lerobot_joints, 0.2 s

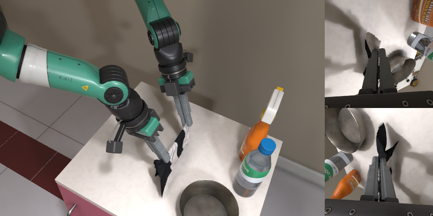R joints -36 -13 80 -12 -40 -41, 244 -64 839, 45 16 -88, -89 14 -43, 2. L joints -35 -13 80 -11 -40 -43, 244 67 839, 45 -16 -88, 89 14 43, 2. Torso joints 483. Base. Camera 392 -428 1451, -27 61 -74, 88 48 7
{"right_j1.pos": -35.6, "right_j2.pos": -13.2, "right_j3.pos": 80.2, "right_j4.pos": -11.6, "right_j5.pos": -40.3, "right_j6.pos": -41.3, "right_grip.pos": 3, "left_j1.pos": -34.7, "left_j2.pos": -13.5, "left_j3.pos": 80.2, "left_j4.pos": -11.1, "left_j5.pos": -39.8, "left_j6.pos": -42.7, "left_grip.pos": 3, "t1.pos": 483.0, "forward.pos": 0.0, "left.pos": 0.0, "turn_left.pos": 0.0}

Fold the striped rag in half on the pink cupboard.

{"right_j1.pos": -44.8, "right_j2.pos": -16.0, "right_j3.pos": 77.4, "right_j4.pos": -20.6, "right_j5.pos": -36.8, "right_j6.pos": -25.4, "right_grip.pos": 3, "left_j1.pos": -43.8, "left_j2.pos": -16.4, "left_j3.pos": 77.2, "left_j4.pos": -20.2, "left_j5.pos": -35.7, "left_j6.pos": -26.6, "left_grip.pos": 3, "t1.pos": 483.0, "forward.pos": -0.1, "left.pos": 0.1, "turn_left.pos": 0.0}
